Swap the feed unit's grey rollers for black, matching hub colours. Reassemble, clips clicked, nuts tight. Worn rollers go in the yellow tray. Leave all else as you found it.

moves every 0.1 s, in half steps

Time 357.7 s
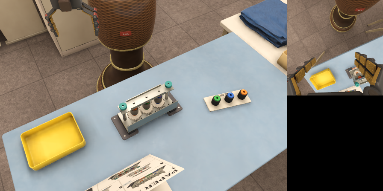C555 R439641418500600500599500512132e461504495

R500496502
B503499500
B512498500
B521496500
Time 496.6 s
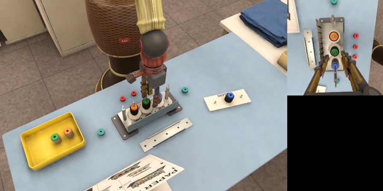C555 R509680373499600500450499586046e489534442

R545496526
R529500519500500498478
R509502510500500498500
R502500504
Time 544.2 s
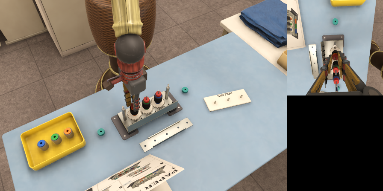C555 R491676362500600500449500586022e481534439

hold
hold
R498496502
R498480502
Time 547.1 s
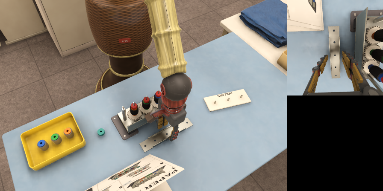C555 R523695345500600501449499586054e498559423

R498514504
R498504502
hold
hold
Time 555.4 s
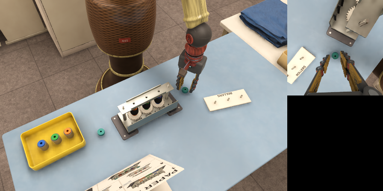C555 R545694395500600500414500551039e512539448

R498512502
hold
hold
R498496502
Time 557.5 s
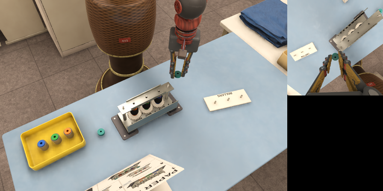C555 R530658386501600501401501512024e497521459

R442500465500480502500
R463514480498486502500
R484520493498490502500
R494512500
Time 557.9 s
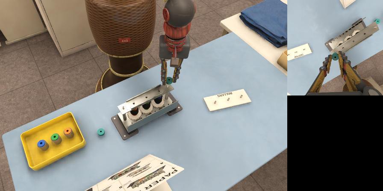C555 R524662382499600500400499503024e494522455

hold
hold
hold
R498498502
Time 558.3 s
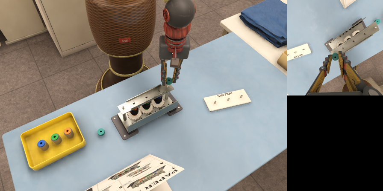C555 R524662382499600500400499503024e495523455

hold
R498500502
R498502502
R498502502500500498500
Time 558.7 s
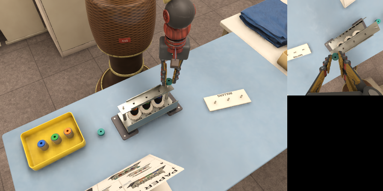C555 R524663382499600500400499503024e495523455

R498502502
R498502502
R498504502
R498502502
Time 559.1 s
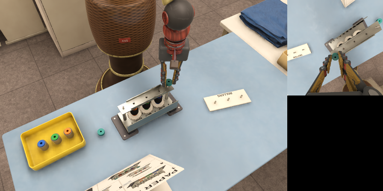C555 R524664381500600500400500503024e495523454

R498500502
hold
hold
R498502502
R498508502
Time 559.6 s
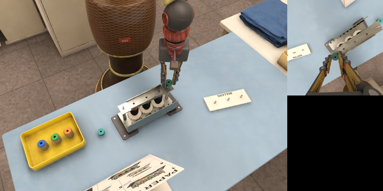C555 R524665381500600500400500503024e495524454

R498510502
R498506502500508500500
R498500502500546500500
R498500502500588500500
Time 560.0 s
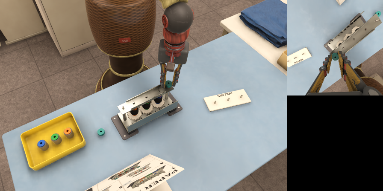C555 R524666382500600500403500524024e495525453

R496500502500612500500
R496500502500616500500
R496500502500616500500
R496500502500618500500
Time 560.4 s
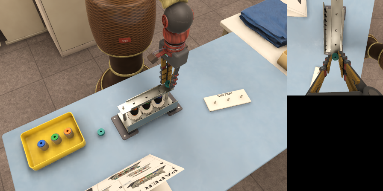C555 R524666381500600500452500588024e495525453

R496500502500618500500
R496500502500618500500
R496500502500616500500
R496500502500616500500
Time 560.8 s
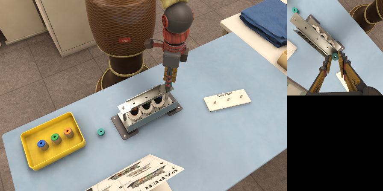C555 R524667381500600500533500594024e495525453

R496500504500618500500
R496500504500618500500
R498500504500616500500
R498500504500616500500
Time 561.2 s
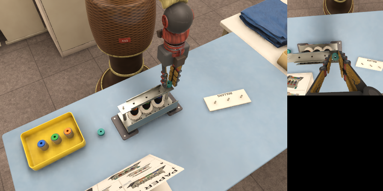C555 R524667381500600500592500539024e495525453

R498500504500618500500
R498500504500618500500
R498500504500618500500
R498500504500616500500
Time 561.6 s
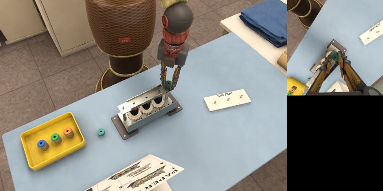C555 R524667381500600500590500457024e495525453

R498500504500616500500
R498500502498618500500
R498500502498618500500
R498500502500616500500
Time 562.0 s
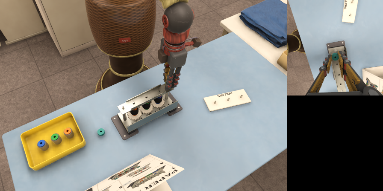C555 R524667382499600500529500404024e495525453

R498500502500616498500
R498498502498618498500
R500498502498618500500
R500500502500610500512
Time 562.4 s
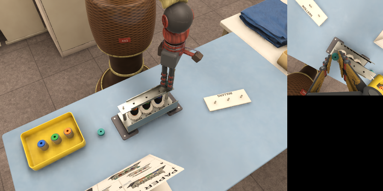C555 R524667382500600500448500414024e495525453

R498498502500574500500
R498498502500536500500
hold
R498498502
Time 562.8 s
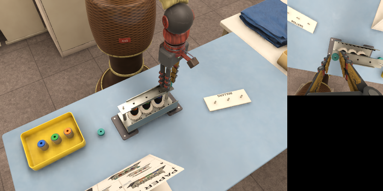C555 R524667382500600501429500430036e495525453

R498496502498500500500
hold
hold
hold
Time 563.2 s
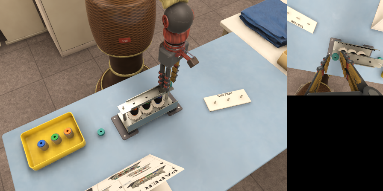C555 R524667382500600500429500430036e495525453

R498496502500454500500
R496496502500408500500
R496496502500386500500
R496496502500384500500
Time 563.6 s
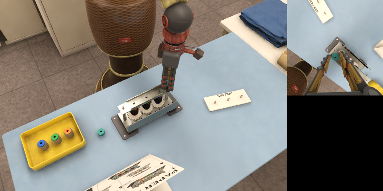C555 R524667382500600500483500401036e495525453

R498496502500384500500
R498496502500384500500
R498496502500384500500
R498496500500384500500
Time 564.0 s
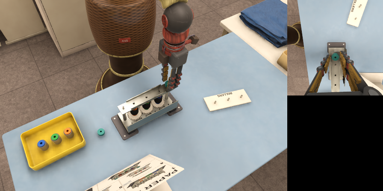C555 R524667382500600500562500422036e495525453

R498496500500384500500
R498498502500384500500
R498498502500384500500
R498496502500384500500
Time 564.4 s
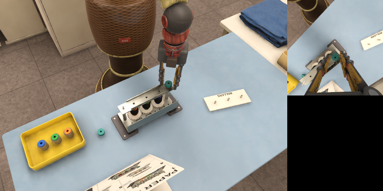C555 R524667382500600500600500494036e495525453

R498496500500384500500
R498496502500384500500
R498496502500384500500
R498496502500384500500
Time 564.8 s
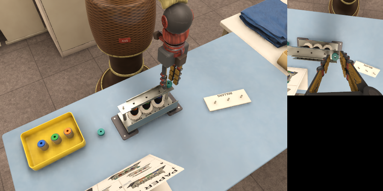C555 R524667381500600500571499570036e495525453

R498496502498384500500
R498496502498386500500
R498496502500386500500
R498496502500384500500
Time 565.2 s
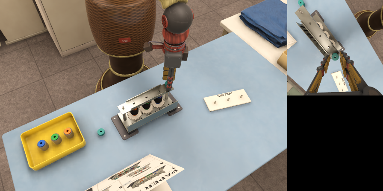C555 R524667381500600500496500600036e495525453

R498498502500384500500
R498498502498384500500
R500496502498384500500
R500496504500384500500
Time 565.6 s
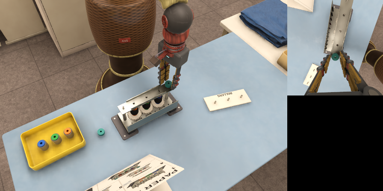C555 R524667381500600500423500564036e495525453

R498496504500384500500
R498496502500392500483
R498496502500426500500
R498496502500464500500
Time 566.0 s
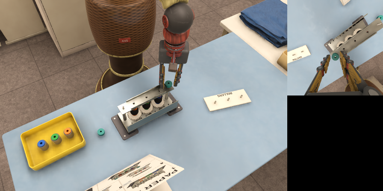C555 R524667382500600500400500505036e495525453

hold
hold
hold
hold
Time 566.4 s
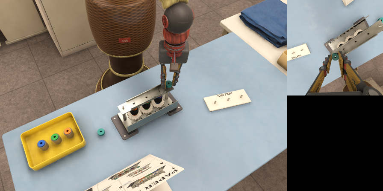C555 R524667382500600500400500503025e495525453

hold
R498496502500500500492
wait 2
R498496502498546500500
R498496502498592500500
